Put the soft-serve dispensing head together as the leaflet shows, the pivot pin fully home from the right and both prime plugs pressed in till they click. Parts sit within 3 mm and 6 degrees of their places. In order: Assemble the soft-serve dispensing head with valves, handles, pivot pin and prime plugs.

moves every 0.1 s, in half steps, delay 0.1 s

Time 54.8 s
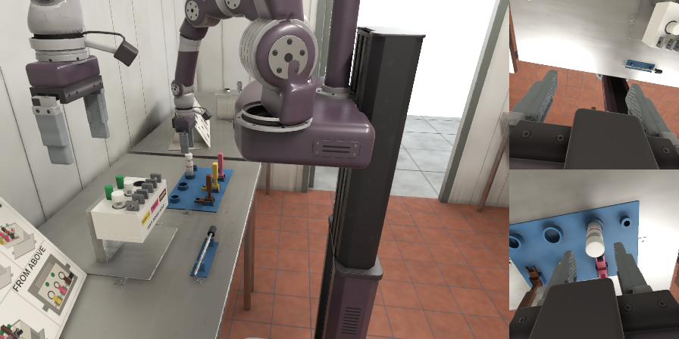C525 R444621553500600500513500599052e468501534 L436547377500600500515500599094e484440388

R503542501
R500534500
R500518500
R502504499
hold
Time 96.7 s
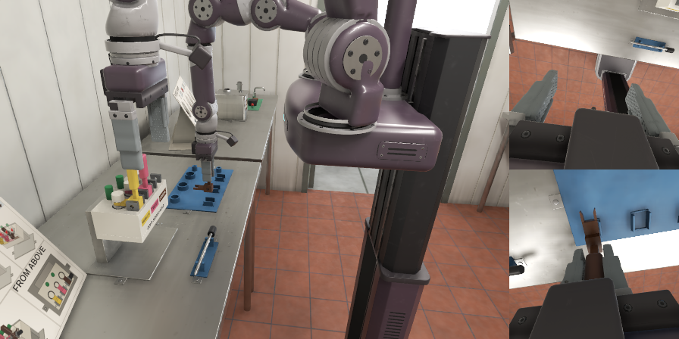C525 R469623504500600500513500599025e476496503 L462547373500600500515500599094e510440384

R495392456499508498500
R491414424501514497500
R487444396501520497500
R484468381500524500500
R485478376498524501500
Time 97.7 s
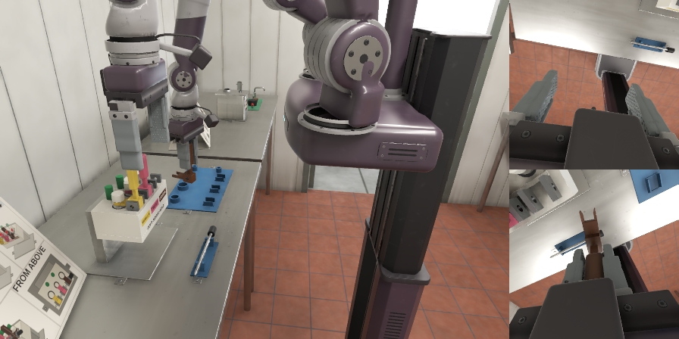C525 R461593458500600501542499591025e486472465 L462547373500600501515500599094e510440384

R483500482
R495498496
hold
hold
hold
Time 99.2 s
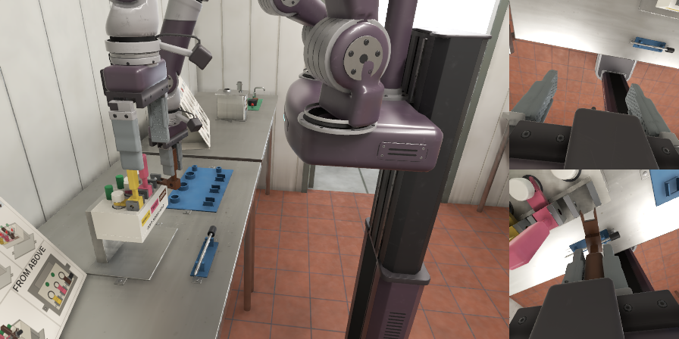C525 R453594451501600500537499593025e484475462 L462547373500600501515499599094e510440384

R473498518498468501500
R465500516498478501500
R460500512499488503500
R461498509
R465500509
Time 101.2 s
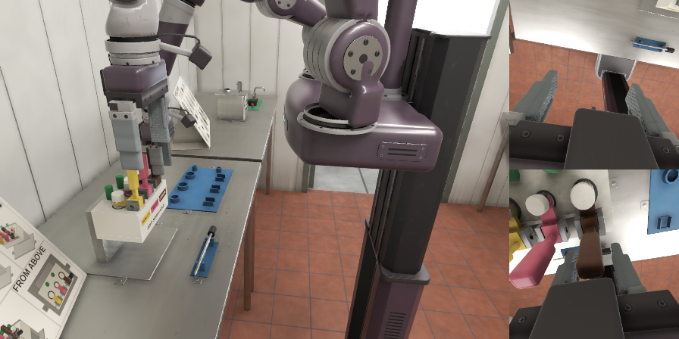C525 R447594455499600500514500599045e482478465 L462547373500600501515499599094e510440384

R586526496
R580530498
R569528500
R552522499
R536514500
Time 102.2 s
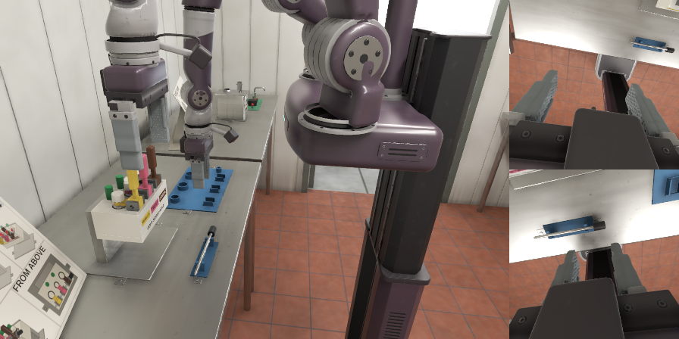C525 R470603454499600500514500599045e485478459 L462547373500600501515499599094e510440384

R497502507500496500500
R485514514499486506500
R469530525498472511500
R456546536495456515500
R451558542493442519500
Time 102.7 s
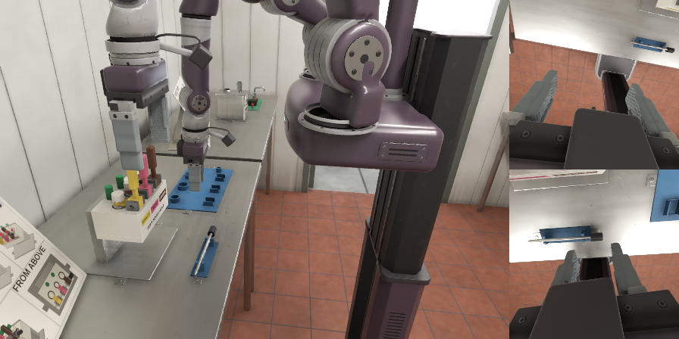C525 R465608457495600499498501600045e483481462 L462547373500600501515499599094e510440384

R453566541489432524500e475570560 Le500498500
R463570534485426524500e481580570 Le498498501
R483572525480420525500e487586575 Le497498499
R508568516477418527500e495588580 Le497498499
R532560505472422526500e505586580 Le497498499
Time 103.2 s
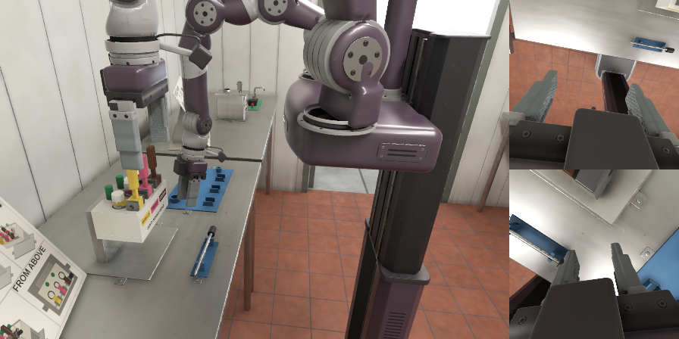C525 R456628466482596477435506575045e476501478 L462547373500600501515499599094e510440384

R550548496468428524500e514582577 Le497498499
R566536490467436522500e521572568 Le497498499
R569524488470446520500e523562557 Le497498499
R562514488474458515500e523548542
R547506491482472509500
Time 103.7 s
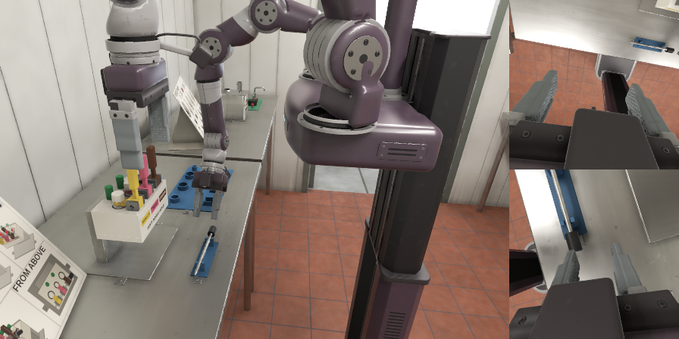C525 R471639464488581443403502523045e480522496 L462547373500600501514499599094e510440384

R528502496489486505500
hold
hold
R500512486
R500524471
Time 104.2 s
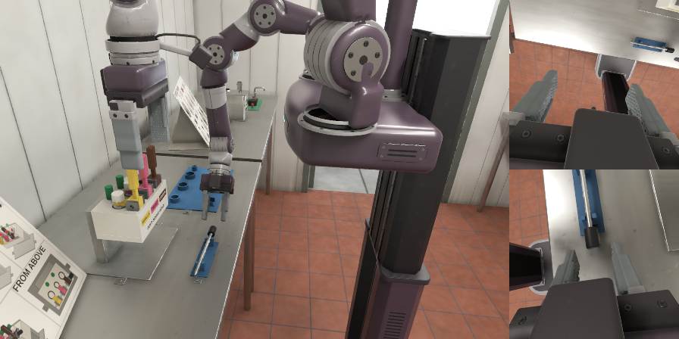C525 R476640463491576436401500514045e482526501 L462547373500600501515500599094e510440384

R501526468501502502500
R501524473
R502514484
hold
hold
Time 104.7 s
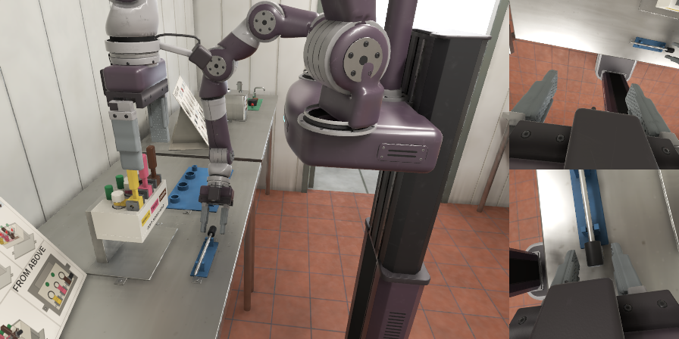C525 R475646456491577436401500514045e482532494 L462547373500600501515500599094e510440384

hold
R503498501500500500460
R503498501500500500460
R503498501500500500475
hold
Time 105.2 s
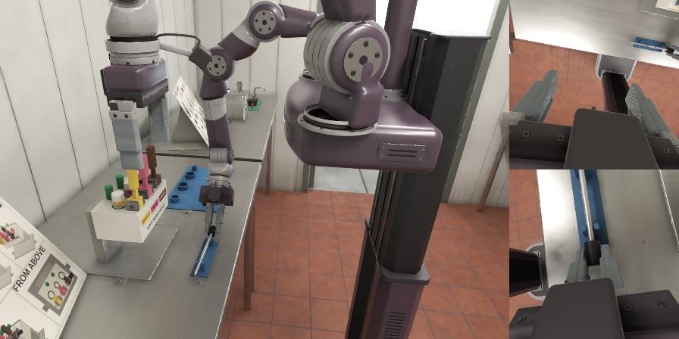C525 R476646456491577436401500514020e482532494 L462547373500600501515500599094e510440384

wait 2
R499478506
R497458514
R489448541
R481444570
R476438590
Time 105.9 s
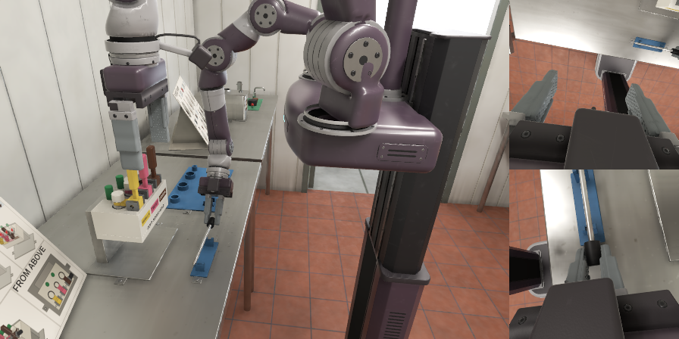C525 R474638461490577437401499515020e482525498 L462547373500600501515499599094e510440384

R470434601
R470432604
R470430604
R470430604
R469432602
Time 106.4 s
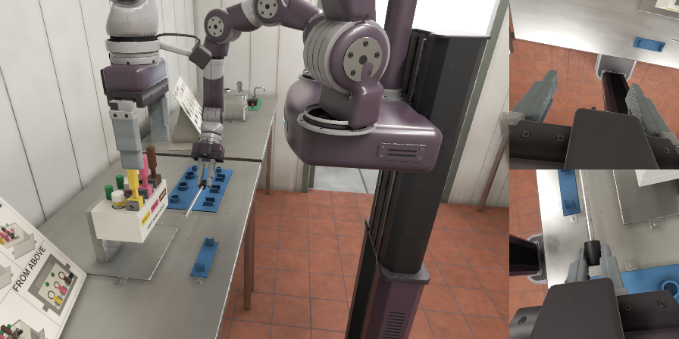C525 R466621488490577437401499515020e485509518 L462547373500600501515499599094e510440384

R463438589
R455448573
R454464547
R464478521
R477488505
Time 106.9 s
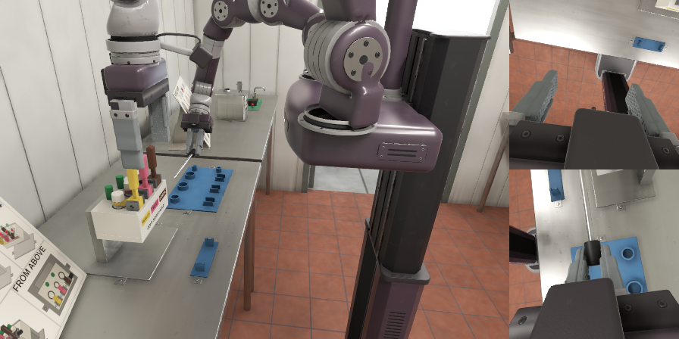C525 R456606509491577436401500514020e488501528 L462547373500600500514500599094e510440384

hold
hold
R504498499
hold
hold
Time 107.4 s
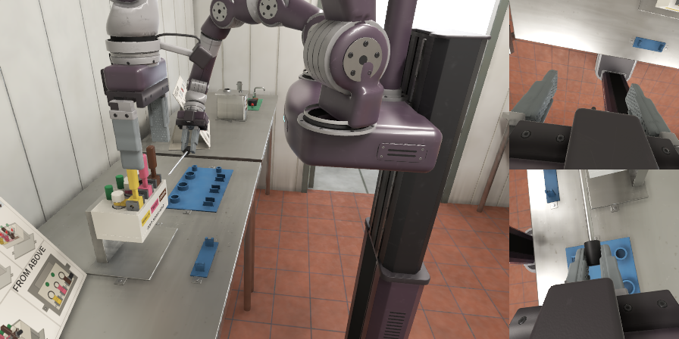C525 R453605510491577437401500514020e488501527 L462547373500600500515500599094e510440384

hold
hold
R502498496
hold
R502498499
hold
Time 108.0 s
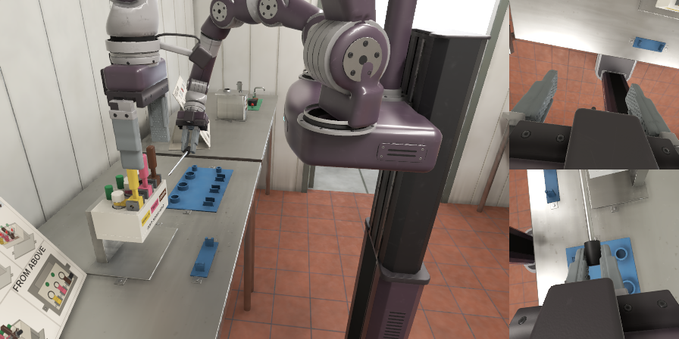C525 R453605510491577437401500514020e487501527 L462547373500600500515500599094e510440384

R492498498
R472498494
R465498490
R471498485
R484498479
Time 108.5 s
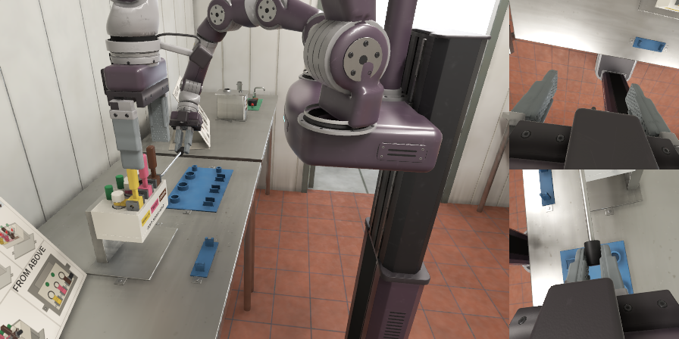C525 R447605508491577437401501514020e486503525 L462547373500600500515500599094e510440384

R495498477
R501498483
hold
hold
hold
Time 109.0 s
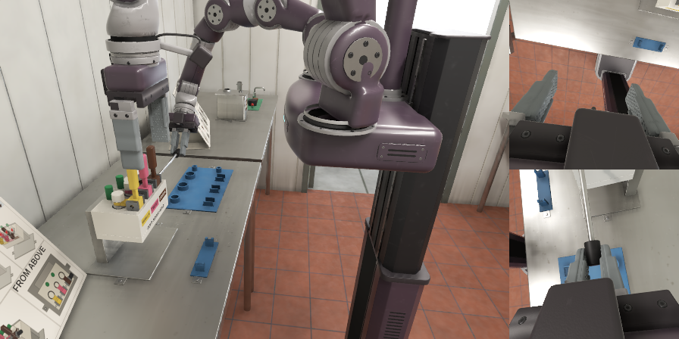C525 R445605504491577437401500514020e484503523 L462547373500600500515500599094e510440384

R497498478
R495498453
R495498441
R494498437
R494498432
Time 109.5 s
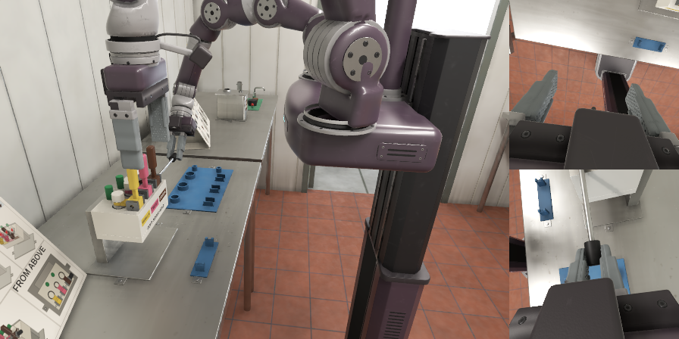C525 R444605495491577437401500514020e482502518 L462547373500600500515500599094e510440384

R494500432
R493500435
R494500437
R494500437
R495500438
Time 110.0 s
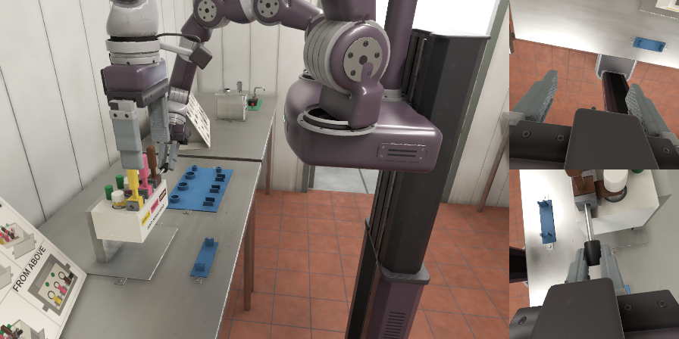C525 R441605477491576436401500514020e478500506 L462547373500600500515500599094e510440384

R496500450
R497500463
R500500474
R501500480
R502502489
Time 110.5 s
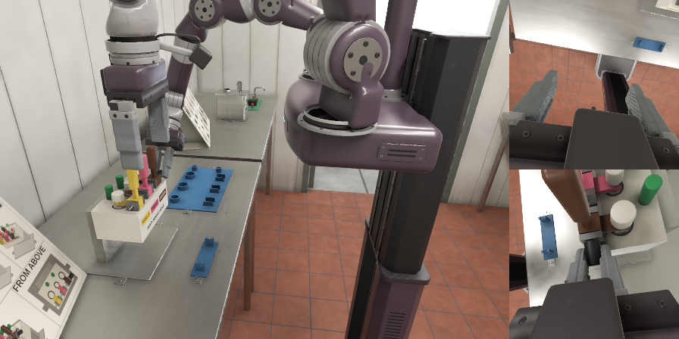C525 R439605466491577436401500514020e476500498 L462547373500600501515500599094e510440384

hold
hold
hold
R502498496
hold
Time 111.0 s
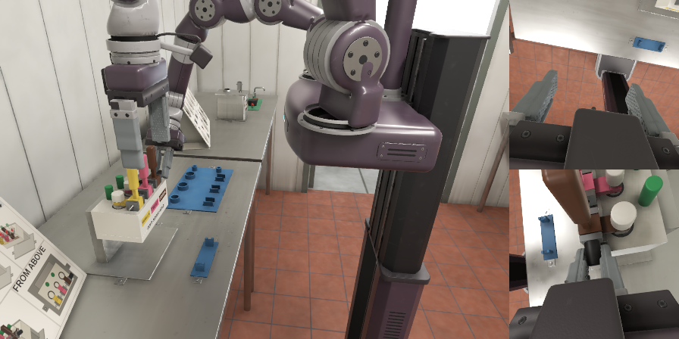C525 R439605466491577436401500514020e476499497 L462547373500600500515500599094e510440384

hold
hold
R501498494500500500521
hold
hold
hold
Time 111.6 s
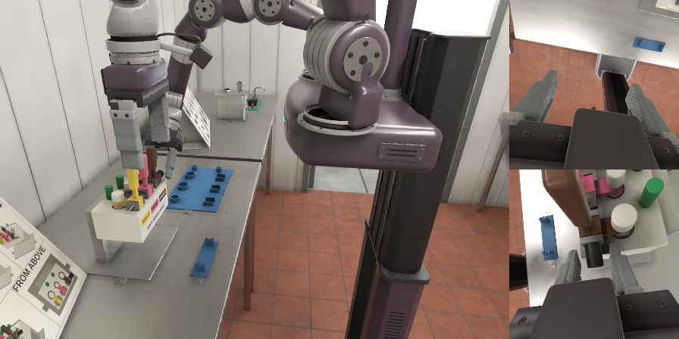C525 R439605465491577437401500514041e476499497 L462547373500600500514500599094e510440384

R503492508
R506476520
R509460535
R511446553
R512436566
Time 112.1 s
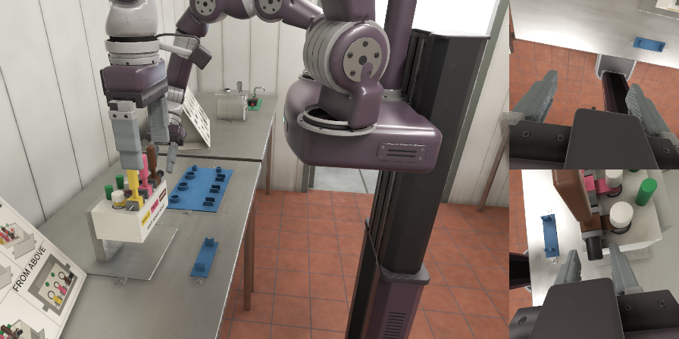C525 R440600469491577437401500514041e478495499 L462547373500600501515499599094e510440384

R512434576
R511440574
R510454556
R508470533
R503486515
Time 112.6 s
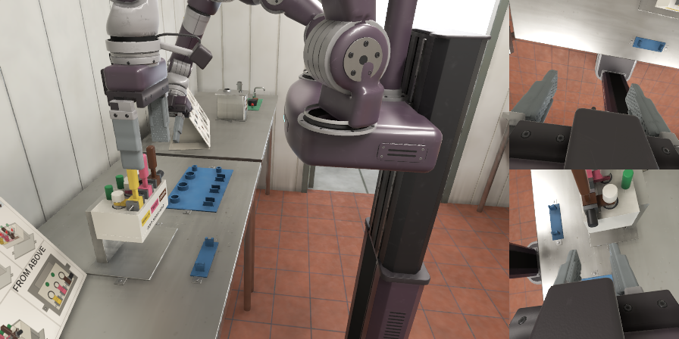C525 R443585487490577437401500515041e484483510 L462547373500600501514500599094e510440384

hold
hold
hold
hold
hold
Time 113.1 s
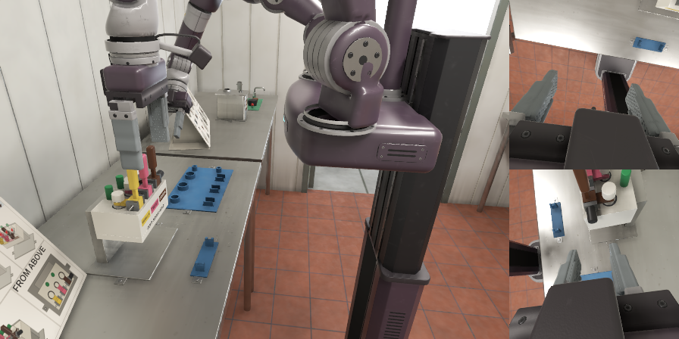C525 R443584489491577437401500514041e485482511 L462547373500600501515500599094e510440384

hold
hold
hold
hold
hold
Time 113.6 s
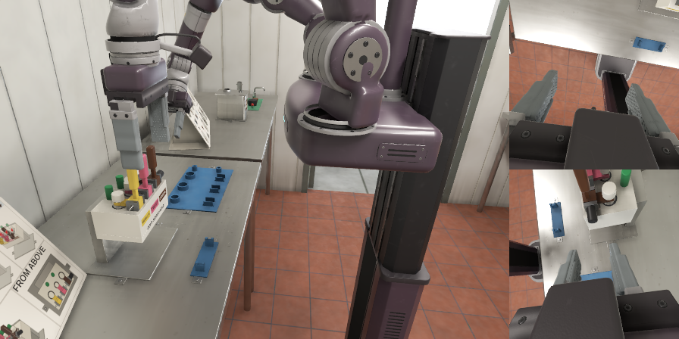C525 R443584489491577437401500514041e485482511 L462547373500600501515500599094e510440384

done
